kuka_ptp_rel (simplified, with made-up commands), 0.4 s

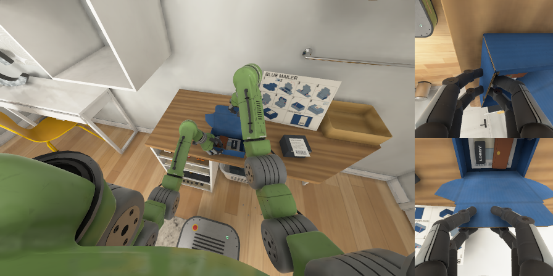R joints -22 24 56 45 35 -127 -28, 662 -45 236, 41 1 -91, -2 100 0, 24, tips 19 -20 146, 18 20 146, -18 19 146, -18 -20 146. L joints 0 -10 40 79 73 -115 -133, 518 28 45, 20 -54 -82, 98 8 19, 0, tips 18 6 146, 18 -7 146, -18 -6 146, -18 8 146. Torso joints 702. Base. Camera 105 -31 724, 57 17 -81, 24 -97 -3

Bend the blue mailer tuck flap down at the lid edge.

R: PTP_REL {A1 -1.40, A2 -10.04, A3 -1.38, A4 12.65, A5 -10.49, A6 12.07, A7 -6.33}
R: GRIP(24.8)
L: PTP_REL {A1 0.00, A2 0.09, A3 -0.04, A4 -0.10, A5 -0.01, A6 0.01, A7 -0.01}
